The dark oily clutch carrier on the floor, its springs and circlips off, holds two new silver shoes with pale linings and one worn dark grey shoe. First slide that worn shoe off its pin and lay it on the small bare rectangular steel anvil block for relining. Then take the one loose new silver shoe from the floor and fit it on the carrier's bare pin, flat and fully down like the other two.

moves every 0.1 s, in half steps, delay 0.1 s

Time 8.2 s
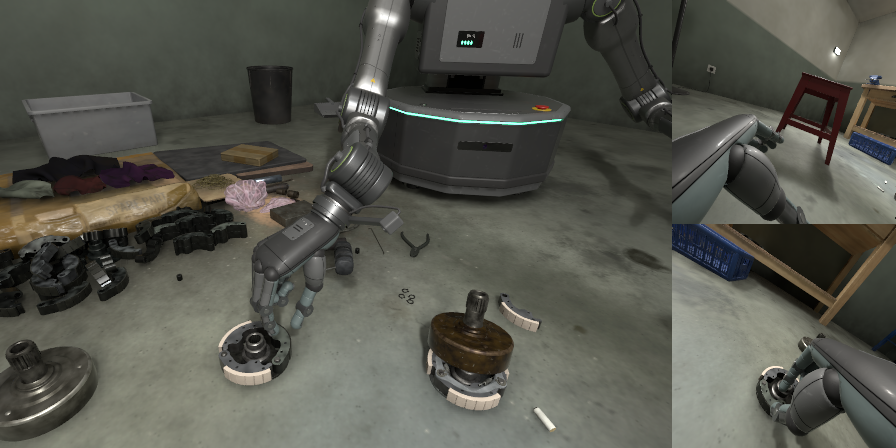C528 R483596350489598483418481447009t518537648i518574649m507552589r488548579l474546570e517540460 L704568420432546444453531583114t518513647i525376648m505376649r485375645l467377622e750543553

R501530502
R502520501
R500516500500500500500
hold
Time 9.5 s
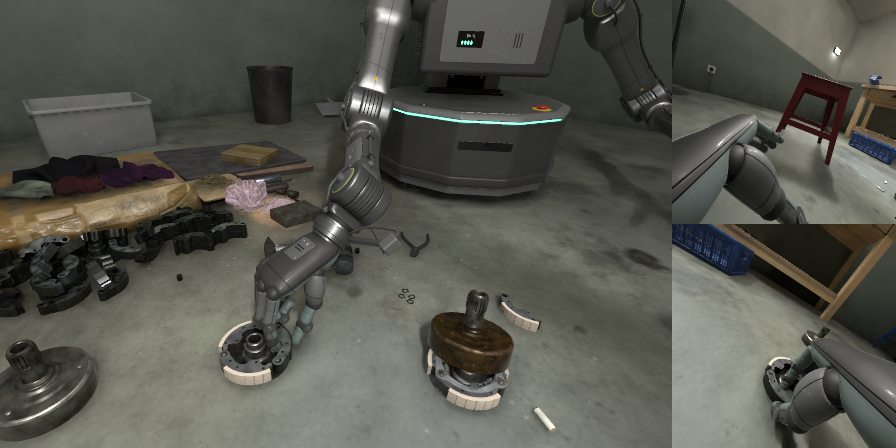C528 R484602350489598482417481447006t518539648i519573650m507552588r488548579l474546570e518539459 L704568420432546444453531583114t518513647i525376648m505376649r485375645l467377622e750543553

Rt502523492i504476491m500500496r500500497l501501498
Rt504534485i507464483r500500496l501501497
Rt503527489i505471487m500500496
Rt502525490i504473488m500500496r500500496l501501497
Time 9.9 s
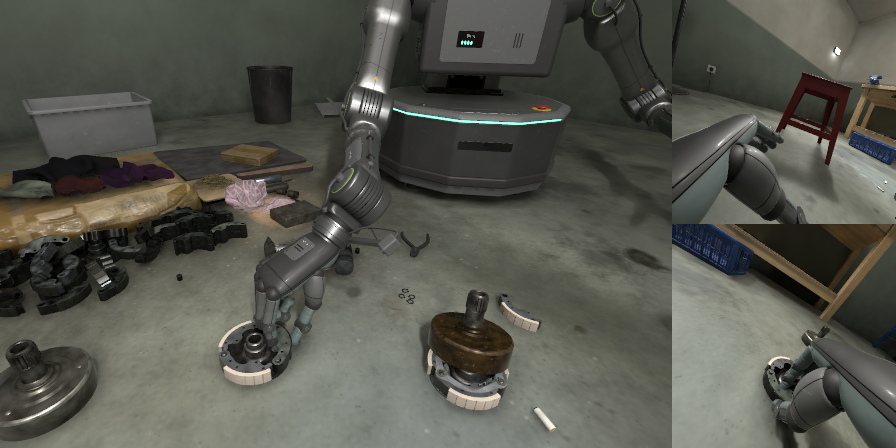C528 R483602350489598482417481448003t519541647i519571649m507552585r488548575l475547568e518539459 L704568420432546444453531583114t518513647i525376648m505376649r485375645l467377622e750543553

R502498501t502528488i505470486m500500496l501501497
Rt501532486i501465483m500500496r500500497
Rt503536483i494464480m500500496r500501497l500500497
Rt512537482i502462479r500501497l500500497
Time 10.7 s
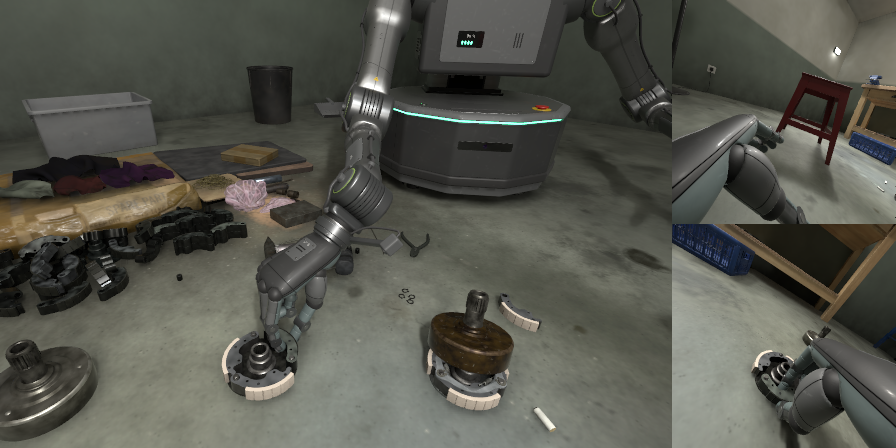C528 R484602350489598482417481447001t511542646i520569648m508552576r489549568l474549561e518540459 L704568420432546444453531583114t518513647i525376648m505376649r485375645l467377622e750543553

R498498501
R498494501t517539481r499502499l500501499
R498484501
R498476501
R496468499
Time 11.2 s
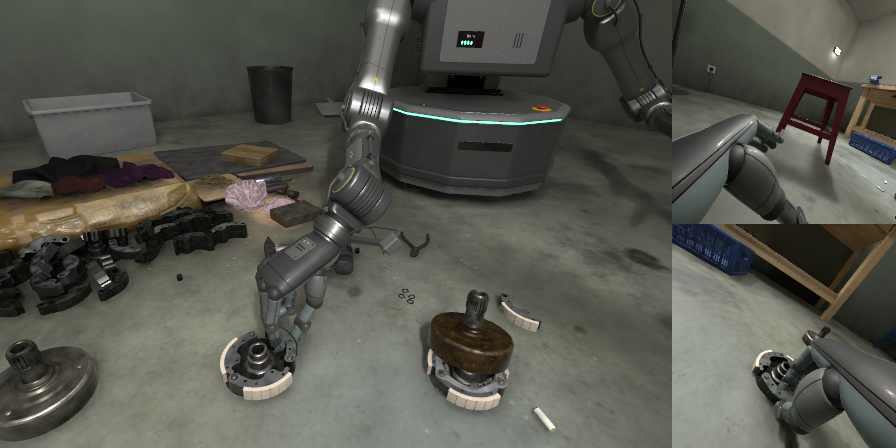C528 R484601350489598482417481447002t514541647i520569648m507553575r488551567l474550560e518540459 L704568420432546444453531583114t518513647i525376648m505376649r485375645l467377622e750543553

R498462499
R498454499t515540480i506465481
R491442510
R480430530498498499500
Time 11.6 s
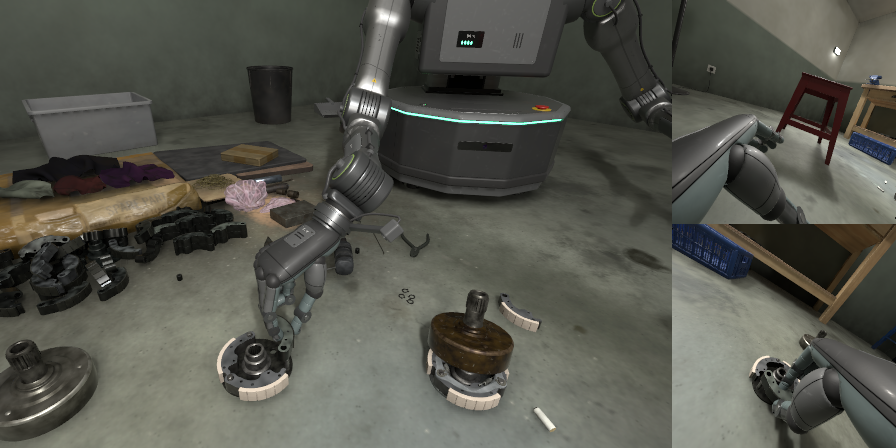C528 R483595350489598482417481447003t521540647i519569648m508553575r488551567l474550560e517541460 L704568420432546444453531583114t518513647i525376648m505376649r485375645l467377622e750543553

R465428555497496497500t507534484i505471486m500501499r500501499
R452428578497492497500t502526489i504478491m500501498r500501498l500500499
R447436598497490497500t499529488i504475489m500500499r500501499
R441444613496486499500t499533486i505470486
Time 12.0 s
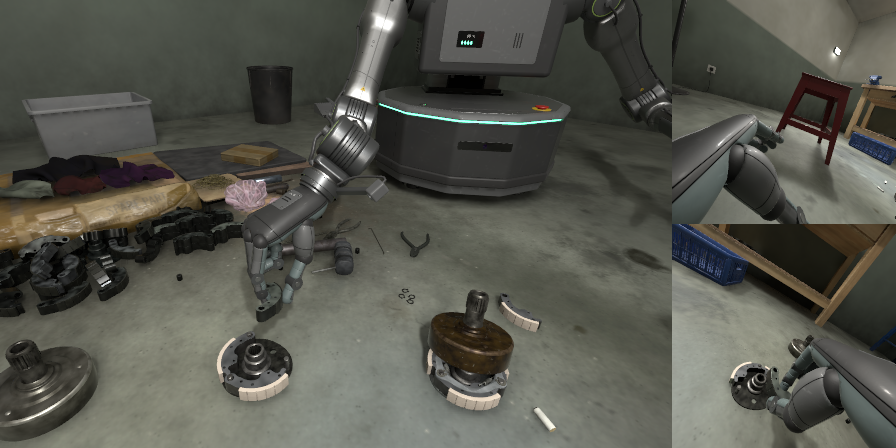C528 R477583361490598480419481445004t527541647i523571649m508554573r488552566l473550560e507549472 L704568420432546444453531583114t518513647i525376648m505376649r485375645l467377622e750543553

R442456625494482500500t500536483i503464481l501500501
R443470636495480503500t506538481i495461477m500500501
R448482641495476505500t509538481i503461479
R455490645497474505500i507463481
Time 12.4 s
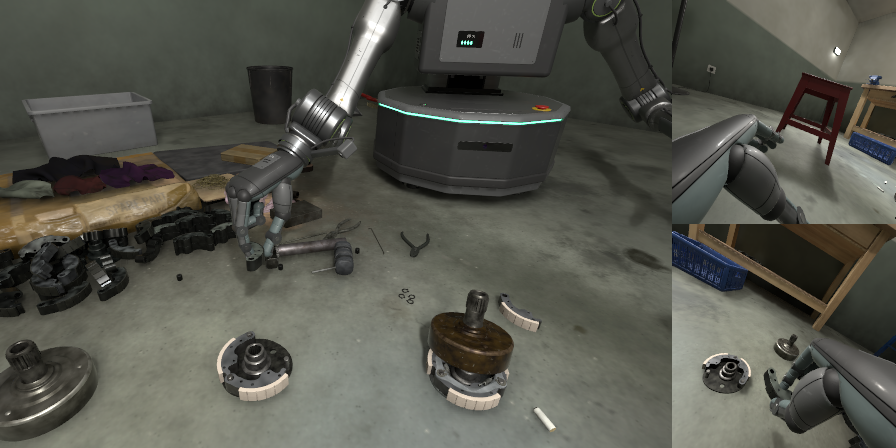C528 R468578381491597476425477438003t524541647i519570648m508554574r488552566l474550560e492557493 L704567420432546443453531583114t518513647i525376648m505376649r485375645l467377622e750543553

R463496647497470505500t503538481i508464481
R475498651498466506500
R483500651500464508500
R493500651500460506500t500537482
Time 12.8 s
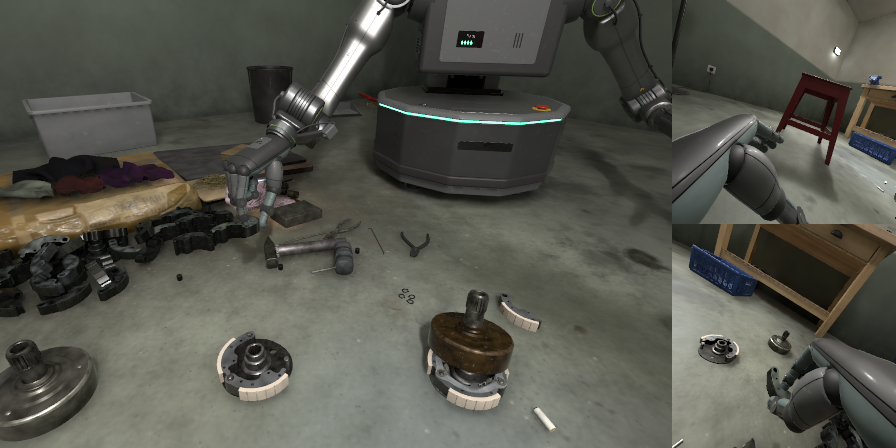C528 R462577405491596473438473426002t526542647i519570649m508554574r488552566l474550560e477559521 L704567420432546444453531583114t518513647i525376648m505376649r485375645l467377622e750543553

R501500651502458507500
R512500650503456505500
R523502649505454503500t499537482i508463481
R531508647506452500500
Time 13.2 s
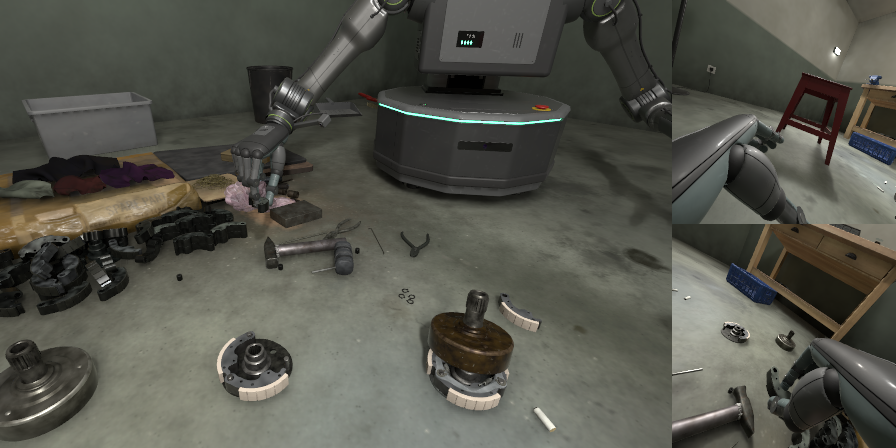C528 R463577429494596472458472414003t526542647i519570649m508554574r488552566l474550560e463550550 L704567420432546444453531583114t518513647i525376648m505376649r485375645l467377622e750543553

R536516644509452498500
R542526639510452494500t499537482i508463480
R546534632510454492500
R543540617508460492500t498537482
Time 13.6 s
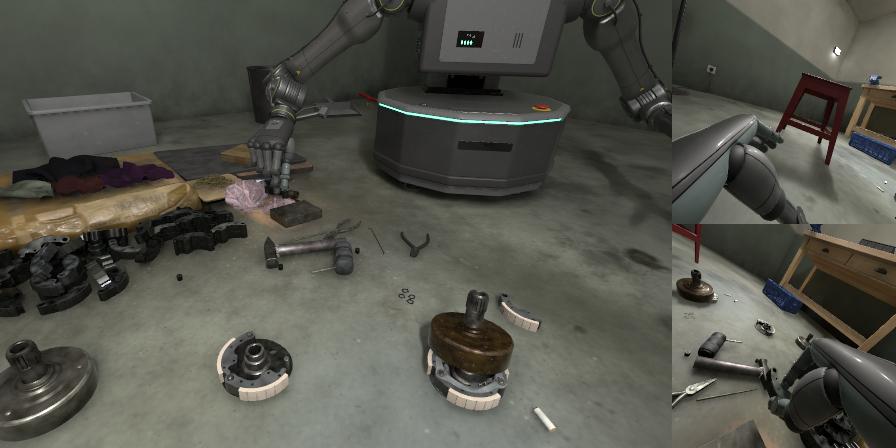C528 R470581452501597476482477404003t525542647i519570649m508554574r488552566l474550560e455534573 L704567420432546443453531582114t518513647i525376648m505376649r485375645l467377622e750543553

R539544595508468492500
R525544562506480493500
R512540532
R503528511
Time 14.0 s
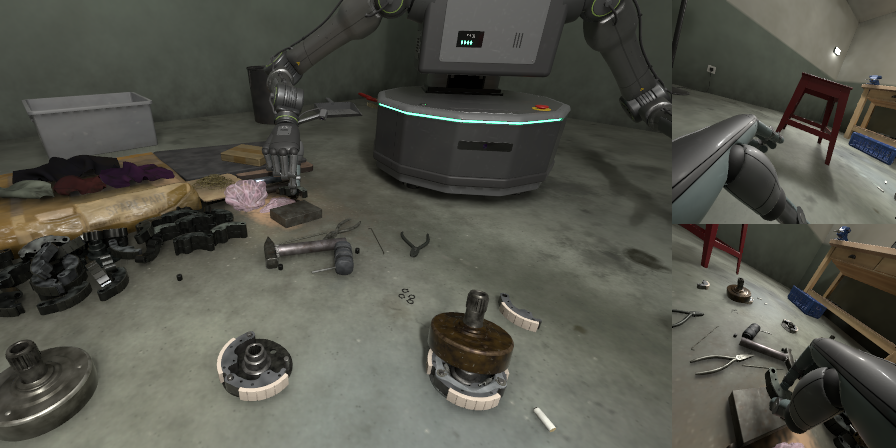C528 R475589464508598480495481402003t522542647i519570649m508554574r488552566l474550560e456530583 L704567420432546443453531582114t518513647i525376648m505376649r485375645l467377622e750543553

R501514504501498498500
R499504502t499537482i508462480
hold
hold
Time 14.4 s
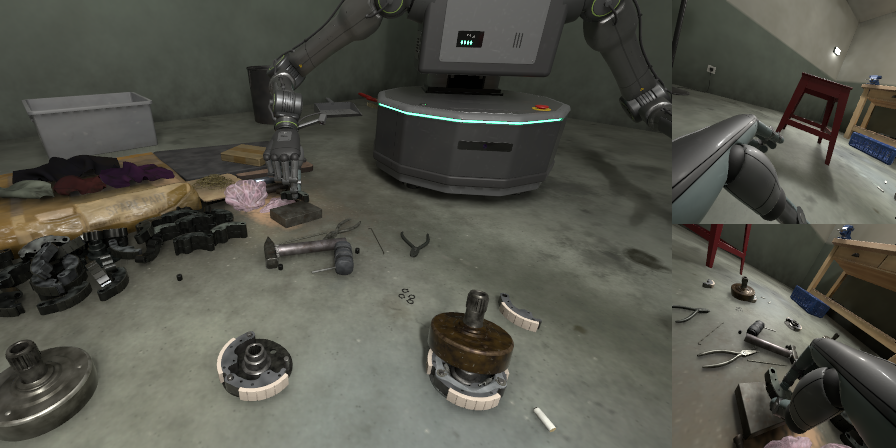C528 R475591465509598481496481402003t521542647i519571649m508554574r488552566l474550560e457532583 L704567420432546444453531583114t518513647i525376648m505376649r485375645l467377622e750543553

R500498500
hold
hold
R501496498
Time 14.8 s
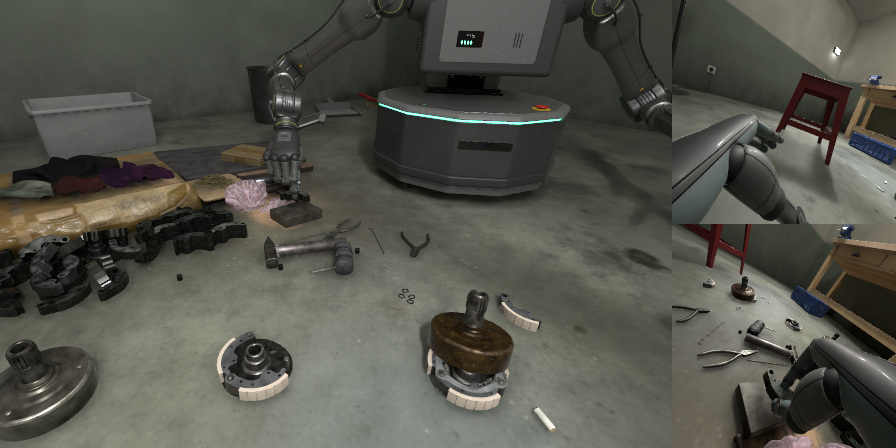C528 R475591464509598481496481402003t519542647i519571649m508554574r488552566l474550560e457532583 L704567420432546443453531582114t518513647i525376648m505376649r485375645l467377622e750543553

hold
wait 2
R502498501505500505500
R502496501510500509500
R502496501515500512500
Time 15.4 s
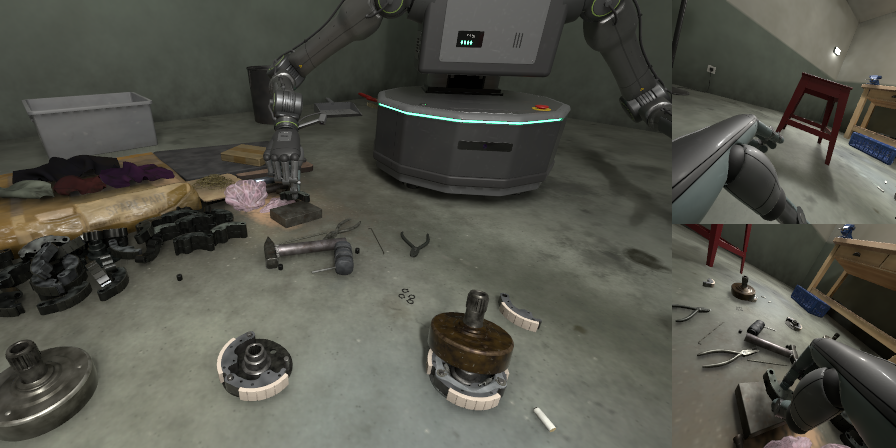C528 R476591464507598483497483402003t519542647i519571649m508554574r488552566l474550560e458532582 L704567420432546443453531582114t518513647i525376648m505376649r485375645l467377622e750543553

R501498502517500513500
R501510502516500510500
R501522502513500507500
R500526500
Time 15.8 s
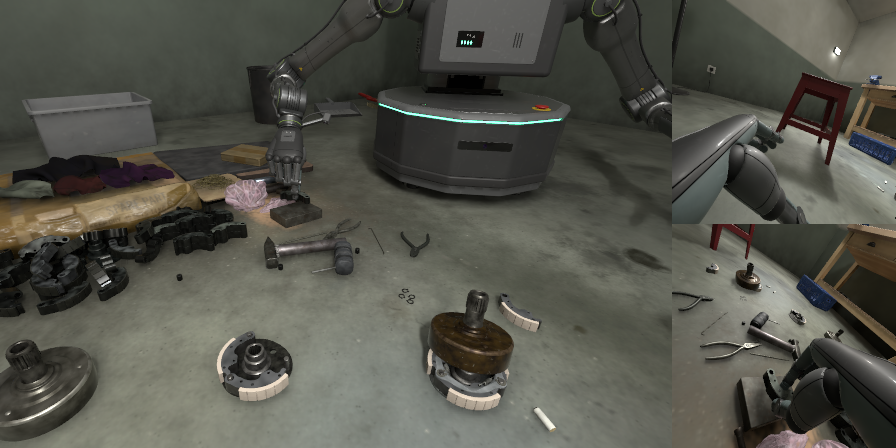C528 R475592465500600492497492400003t519542647i519571649m508554574r488552566l474550560e459536579 L704567420432546444453531583114t518513647i525376648m505376649r485375645l467377622e750543553

R500522500
hold
hold
hold
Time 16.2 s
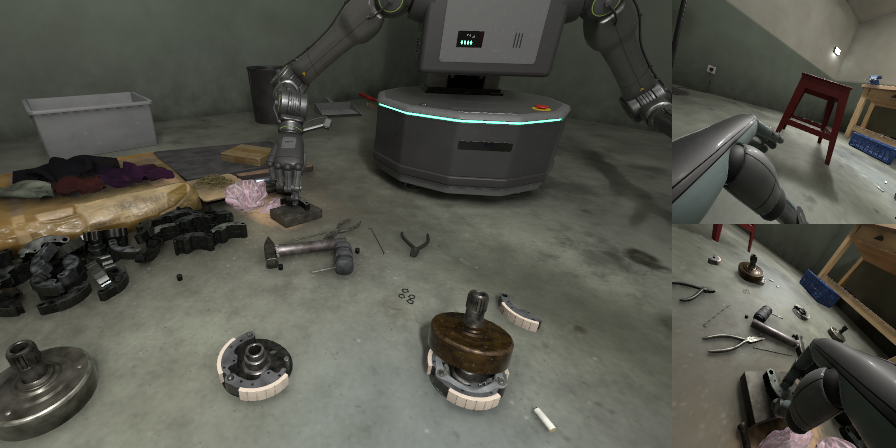C528 R475595465500600493497493400003t519542647i519571649m508554574r488552566l474550560e461539579 L704567420432546443453531583114t518513647i525376648m505376649r485375645l467377622e750543553

hold
R500498500t500520493i504479492
Rt501500500i500499500
Rt500499500i500501500
R500498500
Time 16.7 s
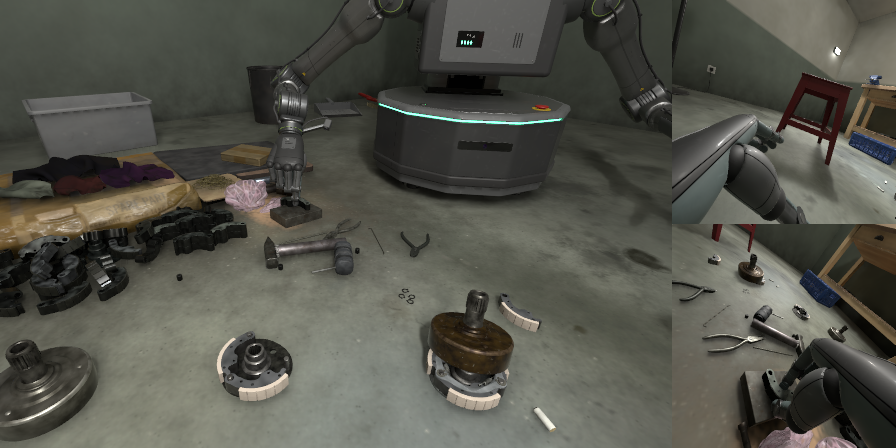C528 R475596465500600493497493400006t519539647i519572649m508554574r488552566l474550560e461539579 L704567420432546443453531583114t518513647i525376648m505376649r485375645l467377622e750543553

Rt500500499i500500499
Ri500500499
Rt500496500i499504500r500500501
Rt499494500i499506500m500501504r500499502l500499502
Rt499494501i499506500m500498508r500498504l500498504
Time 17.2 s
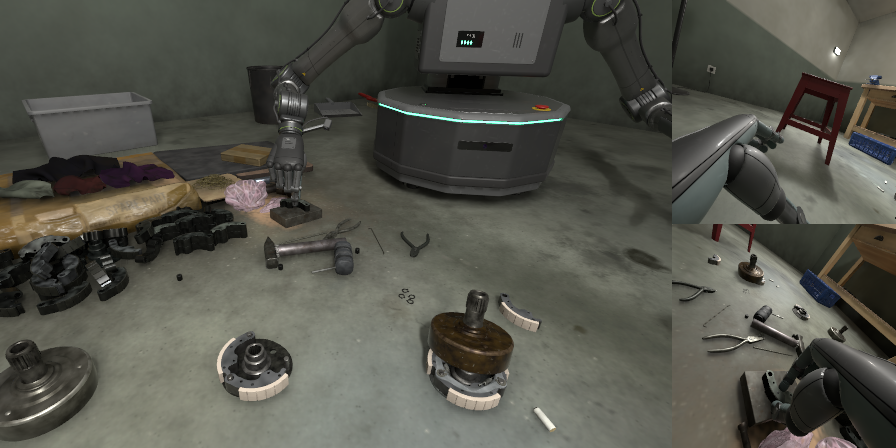C528 R475595465500600493497493400010t519537647i518575649m508554574r488552567l474550560e461539579 L704567420432546443453531583114t518513647i525376648m505376649r485375645l467377622e750543553

Rt499497501i500502500m500496508r500497508l501498505
Rm500498508r500499504l501498507
Rm500501505r500497505
Rm500502504r500498504l501499504
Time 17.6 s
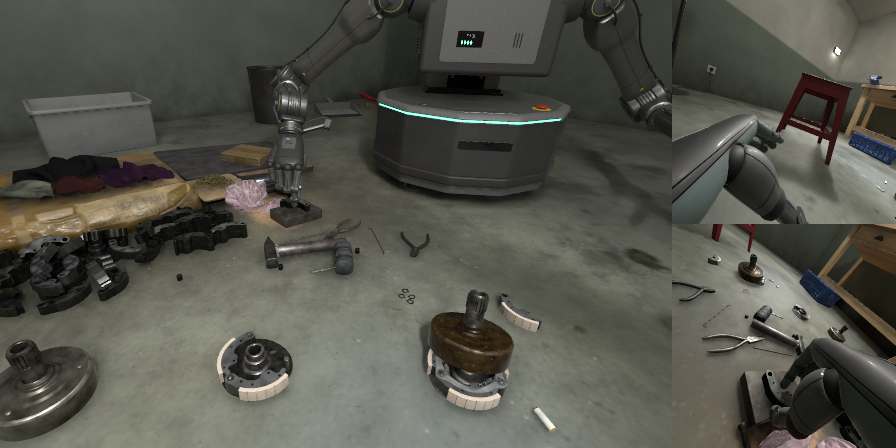C528 R475595465500600493497493400015t518532648i518579649m508551584r488549573l474547567e461539579 L704567420432546443453531583114t518513647i525376648m505376649r485375645l467377622e750543553

Rm500500503l501499503
Rm500500502
Rr500501502
R500496500t500501500
R500478500t500504499i500498499
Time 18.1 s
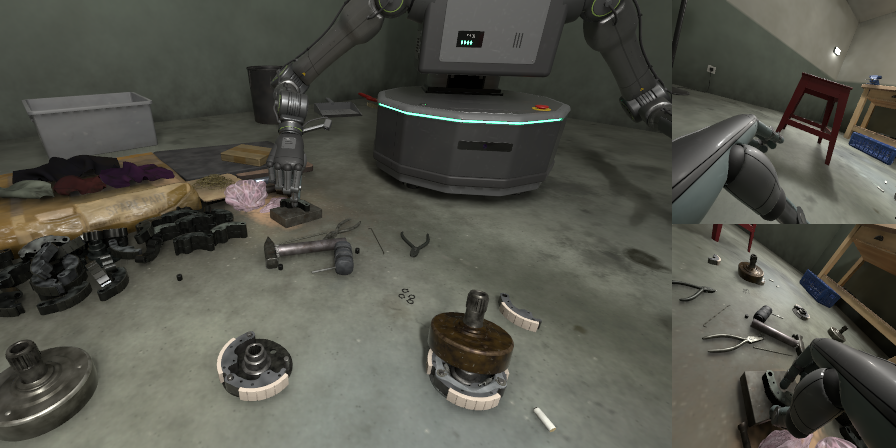C528 R475595465500600493497493400015t518533648i518579649m508552588r488547578l475546571e461539579 L704567420432546443453531583114t518513647i525376648m505376649r485375645l467377622e750543553

R501458496499498502500t501511498i501490498m500500498r500501498l500501498
R507438475500496506500t500501500i500501500m499500501r500500501l500501500
R514430446503492513500t501507499i501494499m500500499r500500499l500500499
R528432410506486518500t499494501i499504501m500500502r500500501l500499501
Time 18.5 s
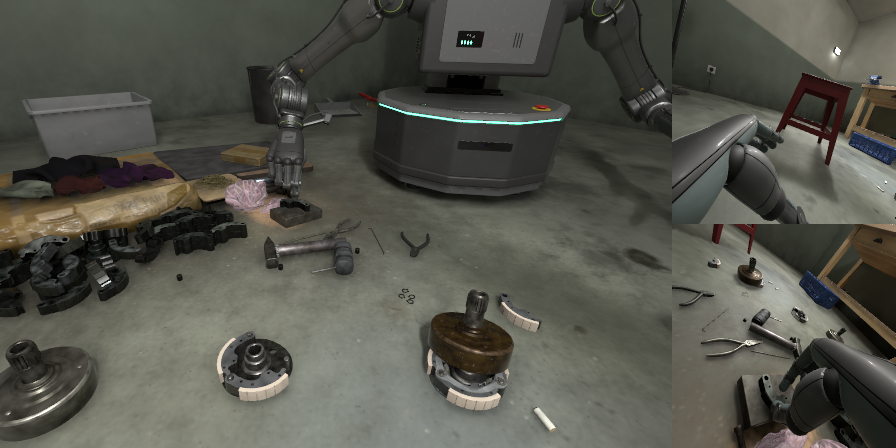C528 R476589463498600493499493400007t518539647i519575648m507552587r488548578l475547570e457536574 L704567420432546443453531582114t518513647i525376648m505376649r485375645l467377622e750543553

R540440389511478522500
R556452376514472518500r500500501
R567462373514468516500
R577472375513462512500
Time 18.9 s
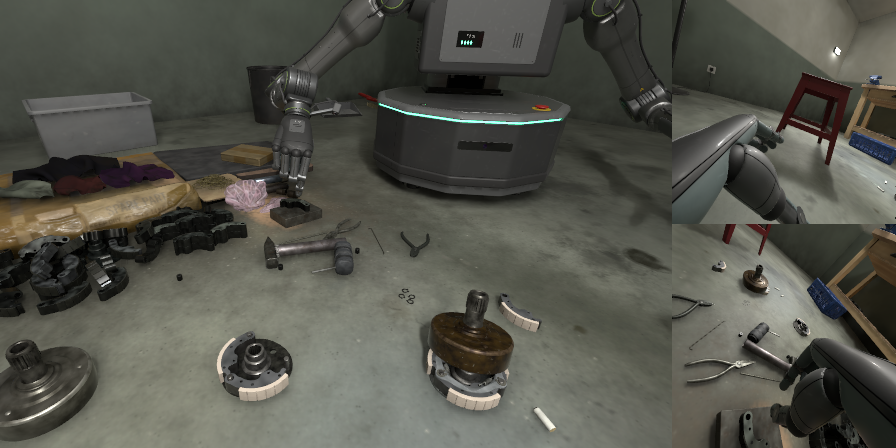C528 R482580446488599498511499401012t518534648i518577649m508552589r488548578l474546571e463550548 L704567420432546444453531583114t518513647i525376648m505376649r485375645l467377622e750543553

R584480378513458507500
R591488383512454503500
R596494387512454501500
R601496394508452500500
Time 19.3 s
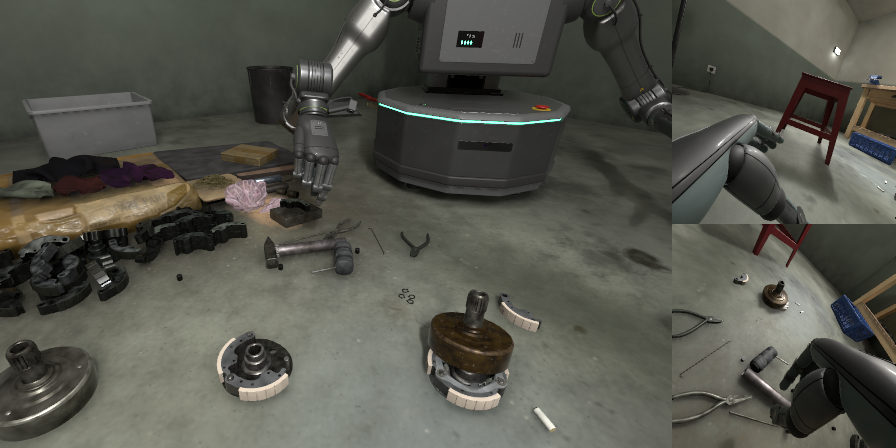C528 R495577427484599502533507406013t518534648i518577649m508552589r488548579l474546571e479560519 L704567420432546444453531583114t518513647i525376648m505376649r485375645l467377622e750543553

R601496401506450500500
R601496407505450497500
R600496413505450497500
R600498419503450497500
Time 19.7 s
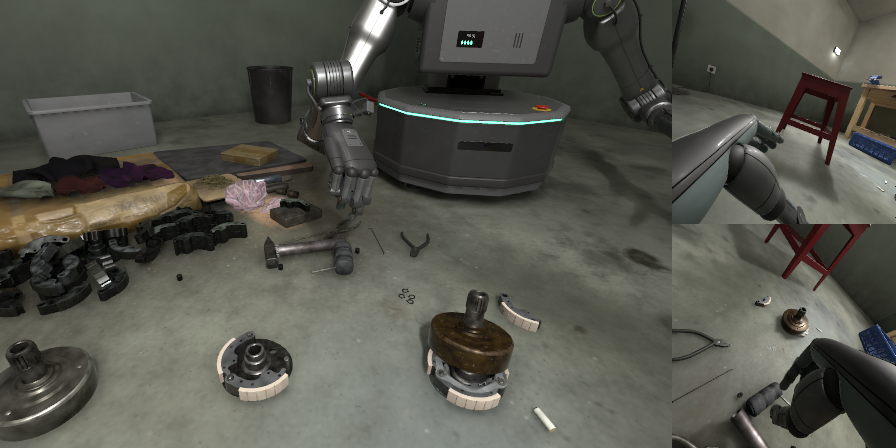C528 R512577411483599502558511419013t518534648i518577649m508552589r488548579l474546571e495561498 L704567420432546444453531583114t518513647i525376648m505376649r485375645l467377622e750543553

R599498425501450496500
R600498429499450496500
R598496433497450495500
R597496437498450493500
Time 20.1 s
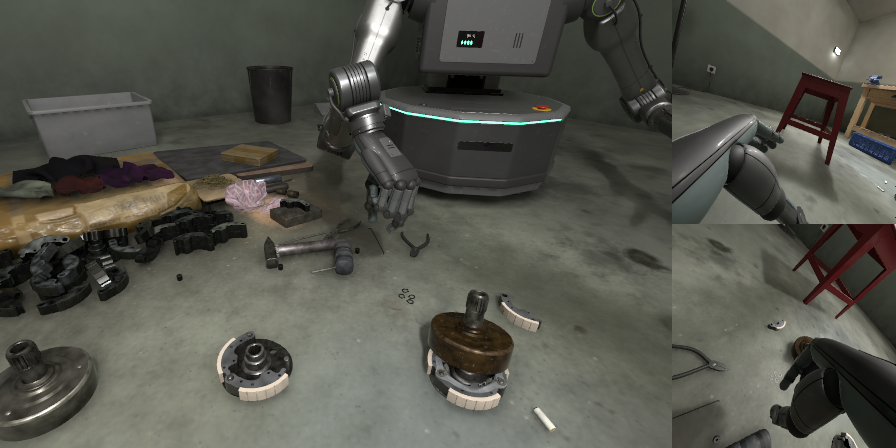C528 R528577398485599499578511439013t518534648i518577649m508552589r488548579l474546571e508558483 L704568420432546444453531583114t518513647i525376648m505376649r485375645l467377622e750543553

R596496441496450493500
R595498445496450493500
R595500447495450495500
R596506451493450494500
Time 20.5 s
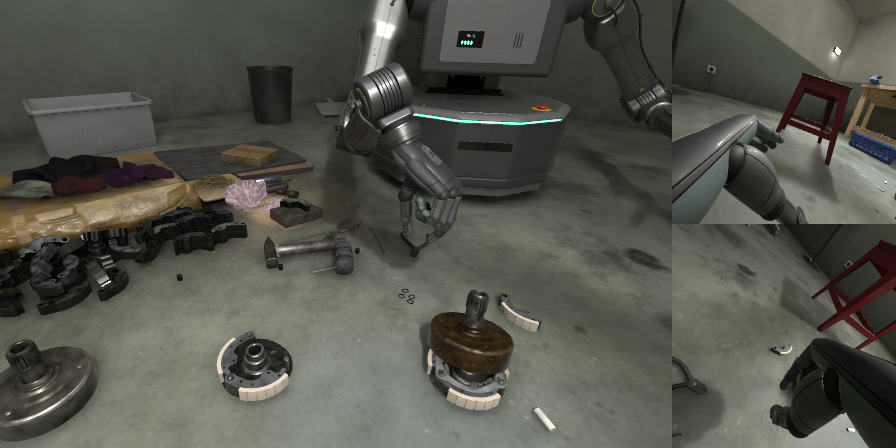C528 R544577388489599494593508464013t518534648i518577649m508552589r488548579l474546571e519553471 L704568420432546444453531583114t518513647i525376648m505376649r485375645l467377622e750543553

R595512455493450494500
R592520458493450494500
R591524460493450494500
R590530464491452494500
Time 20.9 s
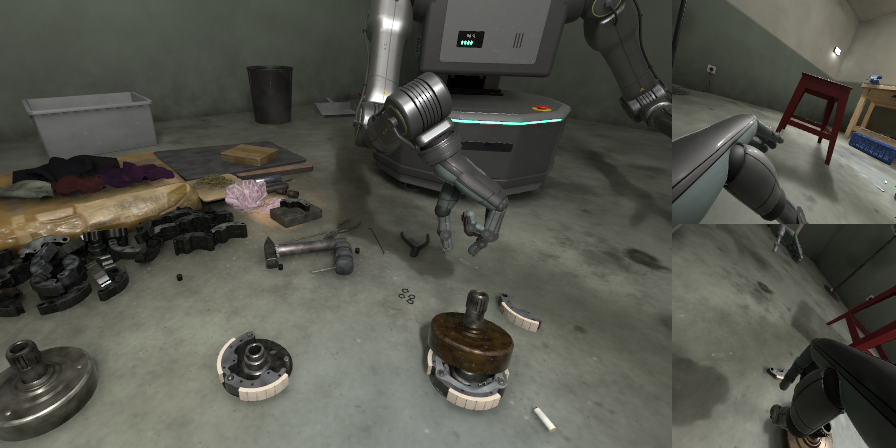C528 R560580381495599489600504491013t518534648i518577649m508552589r488548579l474546571e530546462 L704568420432546444453531583114t518513647i525376648m505376649r485375645l467377622e750543553

R589534468492452492500
R582540472492456492500
R568542477493462494500
R547542486495474497500
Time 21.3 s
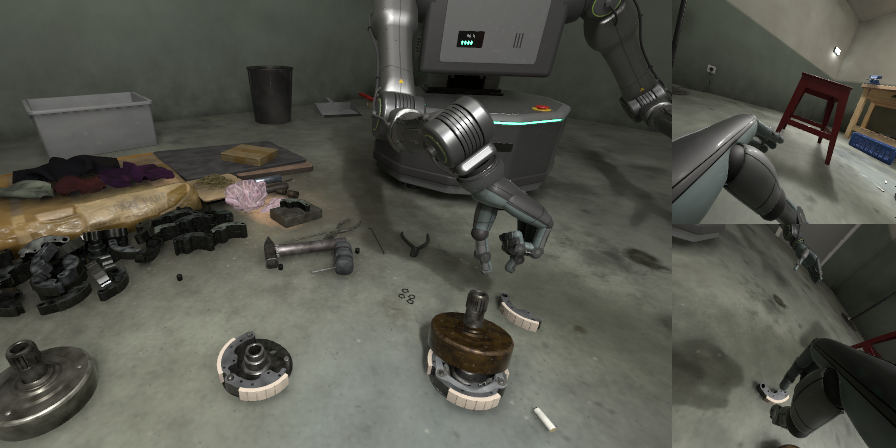C528 R574586375502599485598501518013t518534648i518577649m508552589r488548579l474546571e539537454 L704568420432546444453531583114t518513647i525376648m505376649r485375645l467377622e750543553

R525538492
R509528498
R502516501
hold
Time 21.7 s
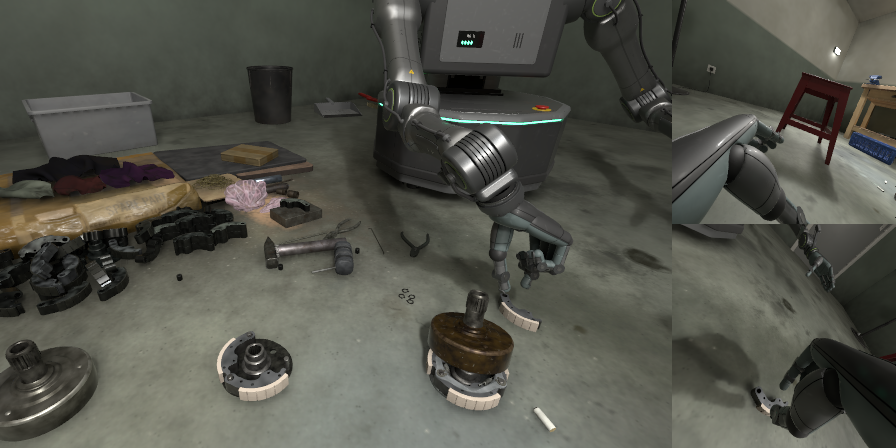C528 R579592374504599484597500526013t518534648i518577649m508552589r488548579l474546571e541535452 L704568420432546444453531583114t518513647i525376648m505376649r485375645l467377622e750543553

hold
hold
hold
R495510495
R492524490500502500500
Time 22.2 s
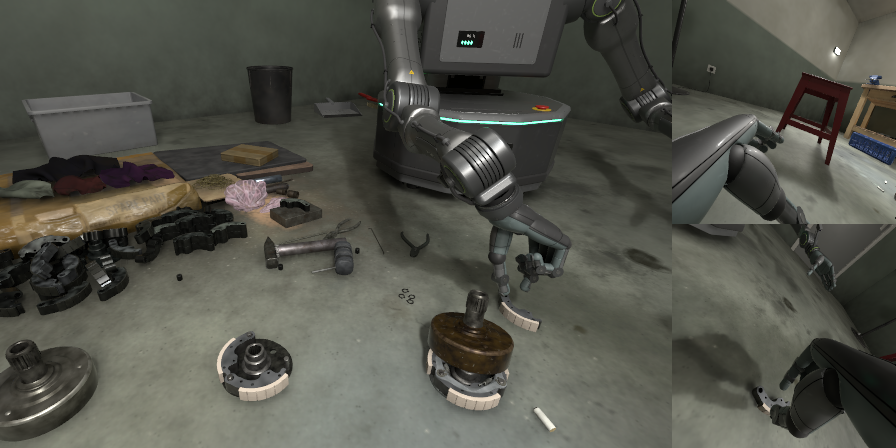C528 R579593374504598483597500526013t518534648i518577649m508552589r488548579l474546571e541535453 L704568420432546444453531583114t518513647i525376648m505376649r485375645l467377622e750543553

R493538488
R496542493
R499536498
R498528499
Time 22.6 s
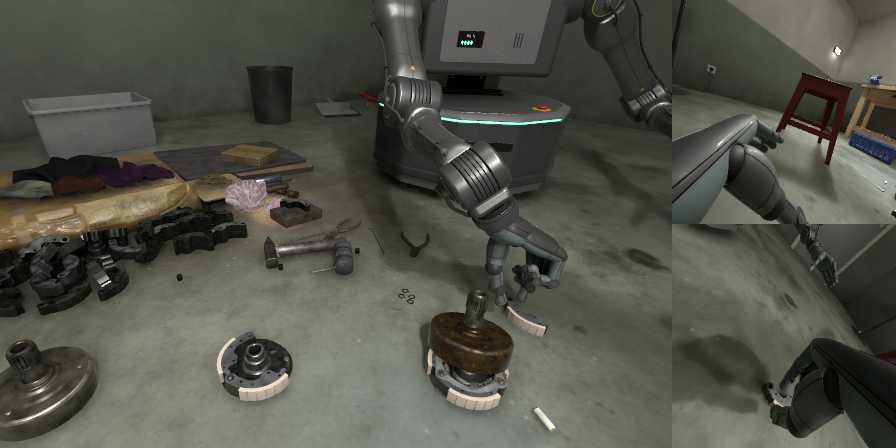C528 R578599372504599484597500525013t518534648i518577649m508552589r488548579l474546571e541531450 L704568420432546444453531583114t518513647i525376648m505376649r485375645l467377622e750543553

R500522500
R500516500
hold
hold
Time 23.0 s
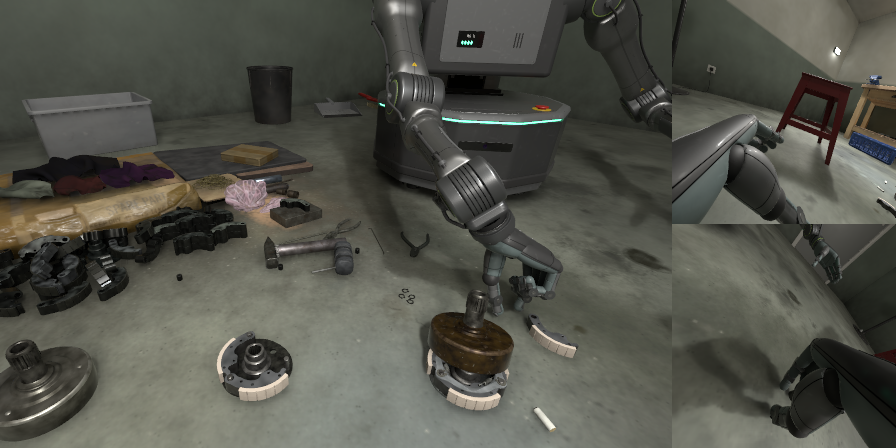C528 R578603372504599484597500525013t518534648i518577649m508552589r488548579l474546571e542530449 L704568420432546444453531583114t518513647i525376648m505376649r485375645l467377622e750543553

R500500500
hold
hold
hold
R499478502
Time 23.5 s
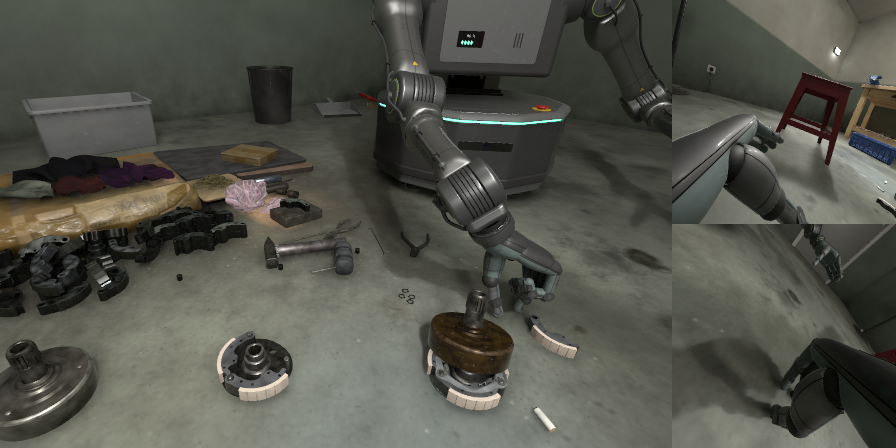C528 R578603372504599483597500525013t518534648i518577649m508552589r488548579l474546571e542530449 L704568420432546444453531583114t518513647i525376648m505376649r485375645l467377622e750543553

R502458501498500499500i499501501
R506444491490498497500
R515444481480496497500
R525458469468492496500
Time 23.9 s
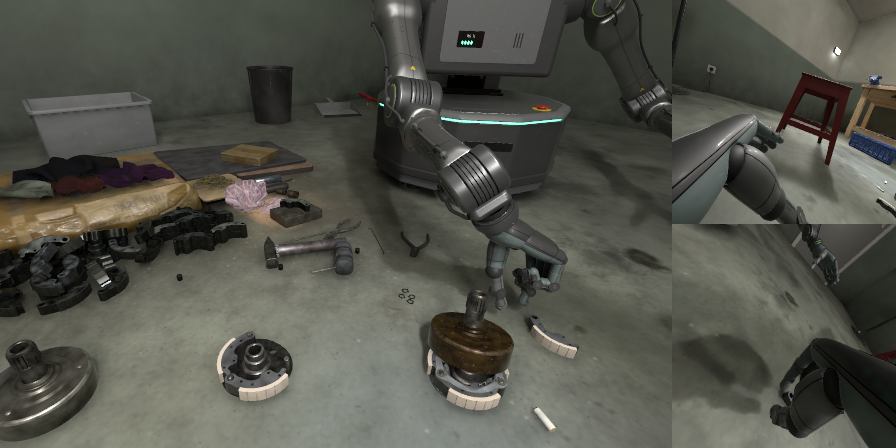C528 R579596370505598479597500526014t518534648i518578650m508552589r488548579l474546571e541533451 L704568420432546444453531583114t518513647i525376648m505376649r485375645l467377622e750543553

R531470461460490496500i500499499
R531482461457490497500
R528488464461492498500
R522494473469494498500
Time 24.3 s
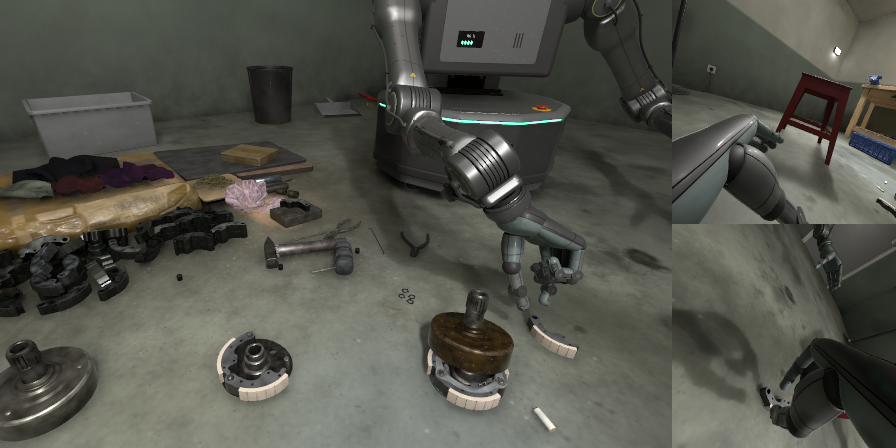C528 R584592363509591459595505530013t518534648i518577649m508552589r488548579l474546571e543538455 L704568420432546444453531583114t518513647i525376648m505376649r485375645l467377622e750543553

R515500481480496499500
R507502489488498499500
R503502495
hold
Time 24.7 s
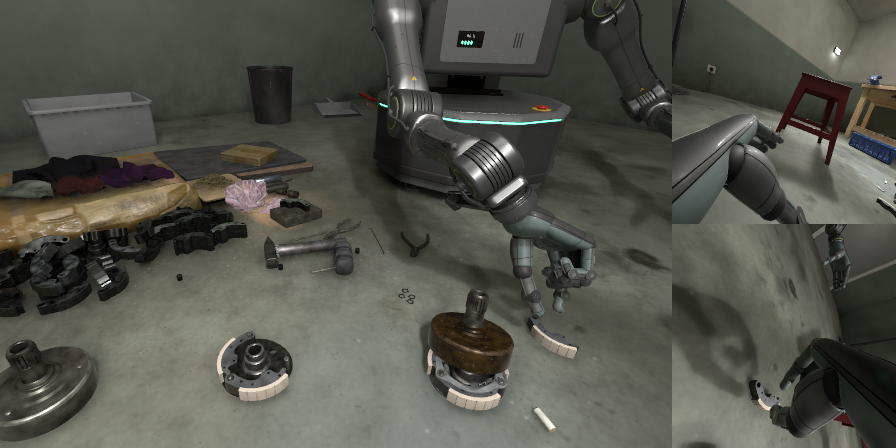C528 R586592360510587451595507532013t518534648i518577649m508552589r488548579l474546571e544539456 L704568420432546444453531583114t518513647i525376648m505376649r485375645l467377622e750543553

hold
hold
R498512493500502500500
R497524487500504500500
R495538486
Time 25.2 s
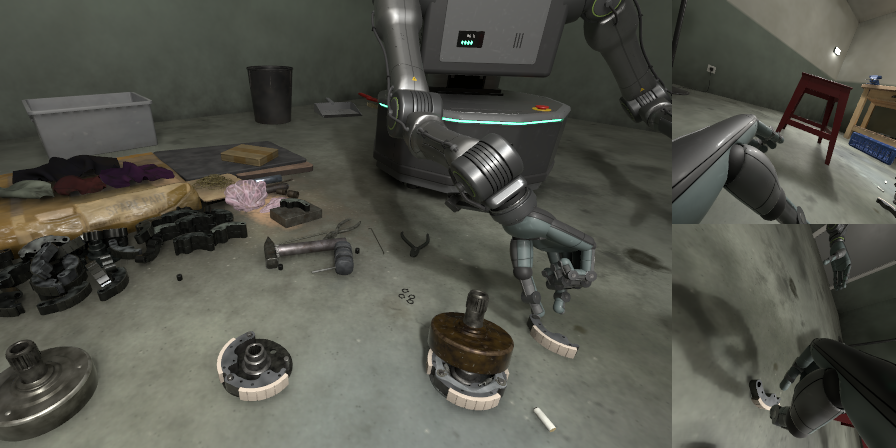C528 R586594360510586451595507531013t518534648i518577649m508552589r488548579l474546571e544538455 L704568420432546444453531583114t518513647i525376648m505376649r485375645l467377622e750543553

R496542491501504498500
R497540497
R498532499
R500522500
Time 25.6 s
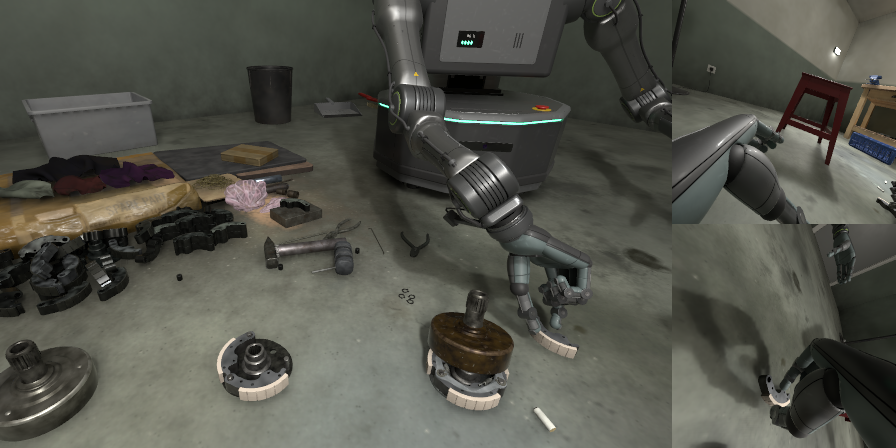C528 R585601358509587451595506529013t518534648i518577649m508552589r488548579l474546571e544536453 L704568420432546444453531583114t518513647i525376648m505376649r485375645l467377622e750543553

R502516501
hold
hold
R499500502
